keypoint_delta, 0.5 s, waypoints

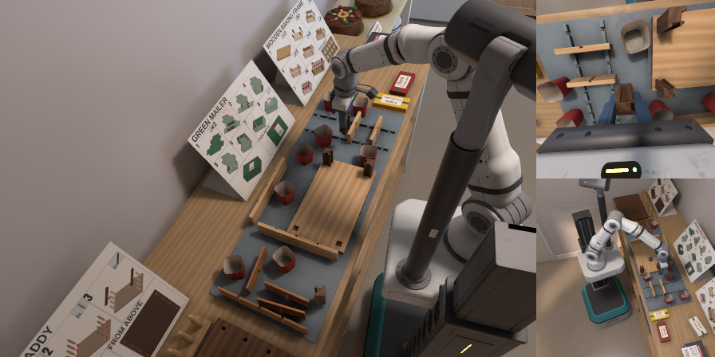R 125 878 891, 0 100 1, -46 0 -89, 28. Base. Camera 1033, -12 79 61, 99 15 0

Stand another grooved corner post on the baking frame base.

R458518369473500491524500505 B500500500
